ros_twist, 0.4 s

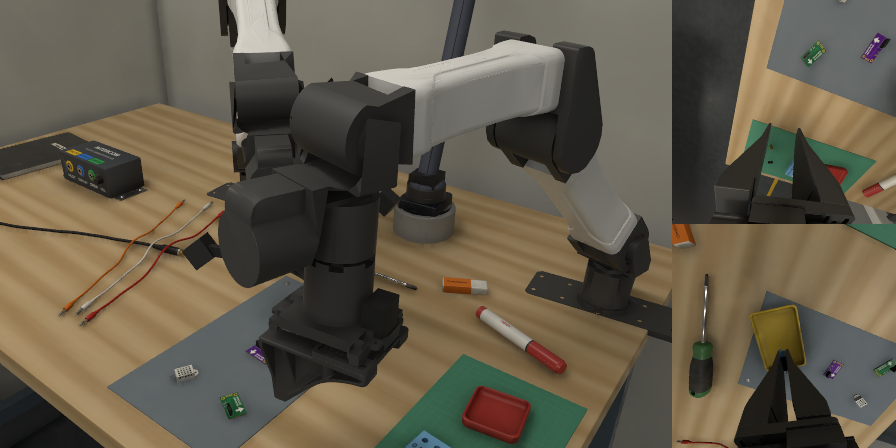R 307 9 63, -6 11 -99, 89 46 0, 7. L 507 103 99, 7 0 -100, -100 -4 -7, 33. Camera 869 380 492, -75 -48 -46, -54 84 0

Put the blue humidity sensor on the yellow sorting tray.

right_twist: {linear: {x: -0.037, y: 0.007, z: -0.078}, angular: {x: 0.13, y: 0.05, z: 0.43}}
right_gripper: {position: 0.002}
left_twist: {linear: {x: 0.000, y: 0.000, z: -0.001}, angular: {x: 0.00, y: 0.01, z: 0.00}}
left_gripper: {position: 0.033}
